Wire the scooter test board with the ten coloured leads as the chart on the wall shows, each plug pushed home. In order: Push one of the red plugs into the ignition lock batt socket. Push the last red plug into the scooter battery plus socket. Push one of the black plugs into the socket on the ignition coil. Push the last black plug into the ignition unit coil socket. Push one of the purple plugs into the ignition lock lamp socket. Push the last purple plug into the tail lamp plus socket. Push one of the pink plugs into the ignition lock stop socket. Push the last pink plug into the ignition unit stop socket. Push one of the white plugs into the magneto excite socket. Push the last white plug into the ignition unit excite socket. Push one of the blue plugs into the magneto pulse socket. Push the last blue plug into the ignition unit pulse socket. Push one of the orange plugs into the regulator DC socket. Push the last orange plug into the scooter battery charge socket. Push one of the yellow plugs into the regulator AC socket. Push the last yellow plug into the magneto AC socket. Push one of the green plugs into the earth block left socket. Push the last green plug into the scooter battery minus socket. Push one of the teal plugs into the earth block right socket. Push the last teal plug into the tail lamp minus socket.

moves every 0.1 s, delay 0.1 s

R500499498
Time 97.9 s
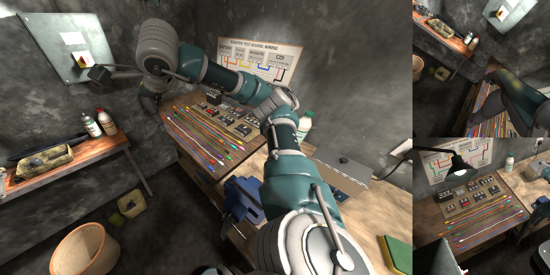C542 R461562339500600499437501578096t515488623i521606624m504606625r487607622l472604602e550548338

R500500498
hold
Re503498500
hold
Re505494499
Re506493499
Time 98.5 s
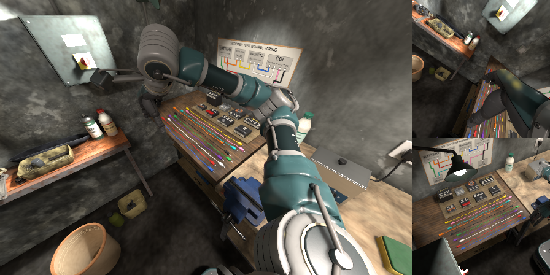C542 R461565339500600499437501578096t515488623i521606624m504606625r487607622l472604602e551549338

Re506491499
R500501499e505492500
Re506491499
Re506490499
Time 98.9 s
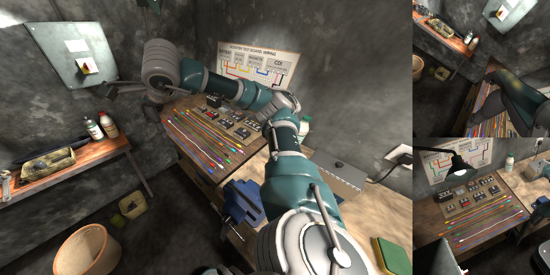C542 R461570339500600499437501578096t515488623i521606624m504606625r487607622l472604602e552552338

Re507489499
Re507487499
Re507486499
Re506486499
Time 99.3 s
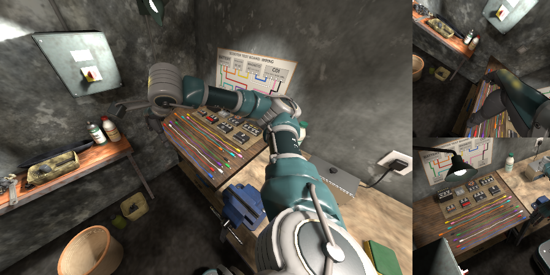C542 R461581339500600499437501578096t515488623i521606624m504606625r487607622l472604602e555556337

Re506487498
Re505490498
Re504490498
Re504488498
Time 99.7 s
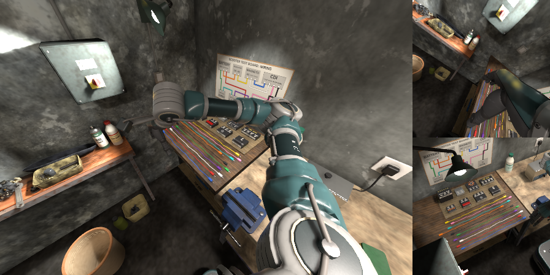C542 R461590339500600499437501578096t515488623i521606624m504606625r487607622l472604602e556559337

R499499498e505486498
R499499498e504488498
Re502491498
hold
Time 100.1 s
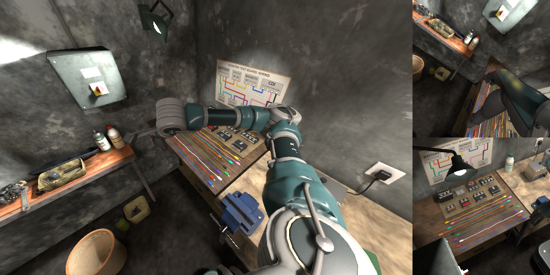C542 R461599339500600499437501578096t515488623i521606624m504606625r487607622l472604602e557564336

Re502494499
hold
R500497499
hold
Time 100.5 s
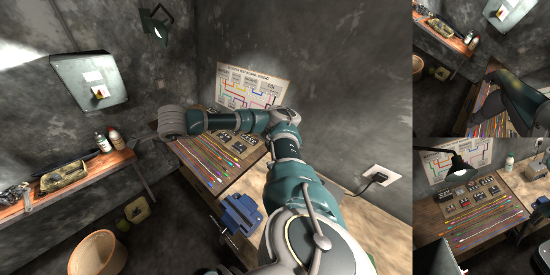C542 R461601339500600499437501578096t515488623i521606624m504606625r487607622l472604602e558564336

hold
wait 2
Ri499500500m500490500r500497501
Ri497500500m500466493r500476499l501488505
Ri495500500m501446471r501442481l505457504
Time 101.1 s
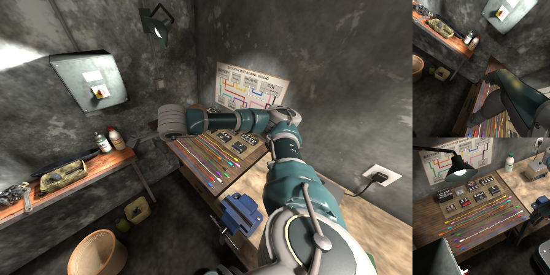C542 R461601339500600499437501578095t515488623i520606624m504591624r487598623l472601604e558564336

Ri495500500m502453457r502441455l507438480
Rm501475463r503465451l505452456
Rm501493482l502480459
Rm501498493l500499478
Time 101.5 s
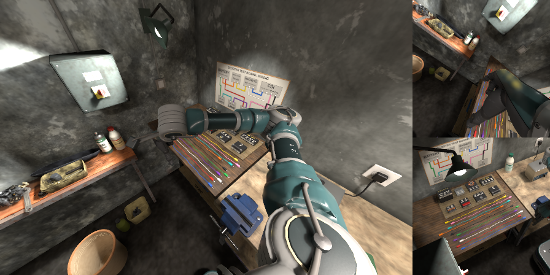C542 R461601339500600499437501578072t515488623i515605624m506544580r490540572l478537568e558564336

Rm500500495l500502494
Rm500500496r500501496l501501496
hold
R500500497r500500498
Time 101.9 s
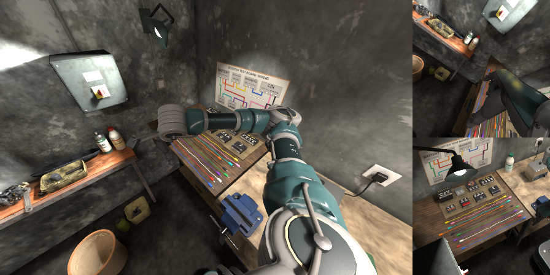C542 R461601339500600499437501578072t515488623i515605624m506544575r490540567l479539560e558564336

R499500496498501501500r500500499
R499501494495502503500
R499503491492503504500e509498498
R499504487488505506500e510496497
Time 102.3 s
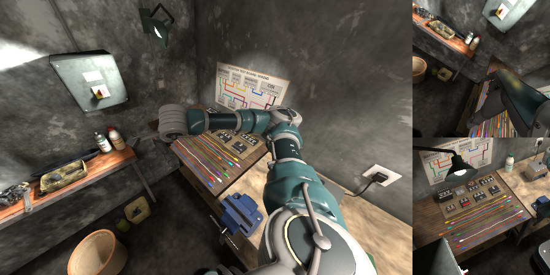C542 R460601337497600492439504579072t515488623i515605624m506544575r490540566l479539559e559564335

R497502484484507508500e510499496
R496501482480509510500e513499495
R496501480476512511500e516499494
R496497478472514512500e519500493
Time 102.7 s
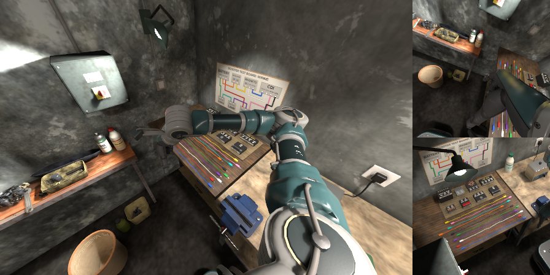C542 R458604329480592466448520583072t515488623i515605624m506544575r490540566l479539559e563564334

R495492478469517514500e519497492
R495487479465520514500e520496491
R494481482461523515500e522498489
R494475488458525515500e522497488
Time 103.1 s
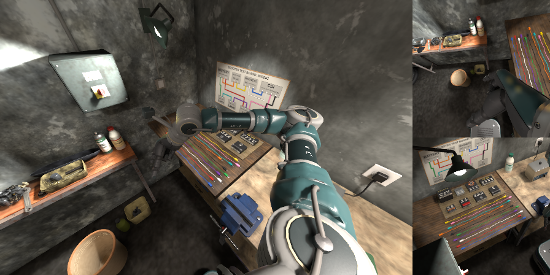C542 R455597321454565440463547580072t515488623i515605624m506544575r490540566l479539559e569562331

R495471495454528515500e524498486
R496466505451531515500e525499485
R499463515448533515500e525496484
R503462527445534515500e525496483
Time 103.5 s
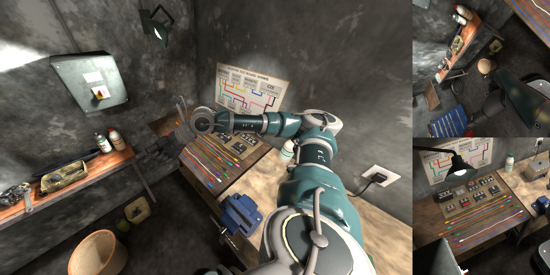C542 R452581322415499448476589538072t515488623i515605624m506544575r490540566l479539559e581562324

R509463538443536516500e524496482
R516468548442537517500e524495480
R525475556441537519500
R535484562440538521500
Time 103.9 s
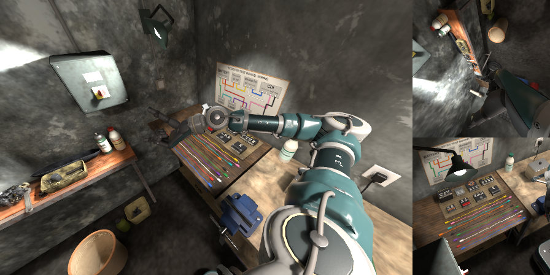C542 R457567342408461509460590482072t515488623i515605624m506544575r490540566l479539559e588560318

R544493563440538522500
R553501561442538524500
R560510556444539526500
R566518548447540528500
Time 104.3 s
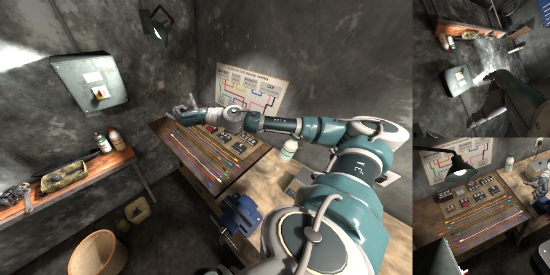C542 R479567373448479583418538458072t515488623i515605624m506544575r490540566l479539559e597557309

R571526538451541529500
R574531527455542529500
R574534515459542529500
R572537504462541528500e512498477
